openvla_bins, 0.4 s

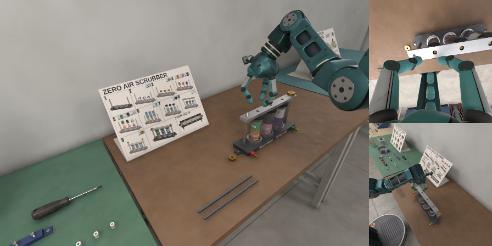R 265 -83 699, 8 84 54, 99 -1 -13, 39, tips 0 -29 152, 24 14 153, -24 14 153. Base. Camera 1336, -8 -84 -53

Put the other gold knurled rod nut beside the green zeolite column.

90 143 105 122 68 90 69 128 128 128 128 128 128 128 128 128 128 128 128
